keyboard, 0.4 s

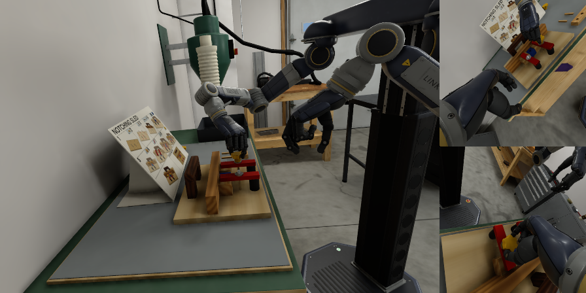R 30 297 751, 0 100 -1, 68 -1 -74, 22, tips 15 20 124, 15 71 126, 7 44 74, -10 40 66, -21 39 60. L 187 202 503, 0 100 0, 94 0 -34, 38, tips 15 -20 124, 24 -73 125, 7 -73 125, -10 -40 66, -21 -39 60. Base. Camera 417, -4 33 94, 99 11 0

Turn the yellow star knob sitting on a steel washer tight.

R> f1 e10 x17 thumb 1 14 -3 index 2 -16 -4 middle 0 0 -3 ring 0 0 -2 little 0 0 -3
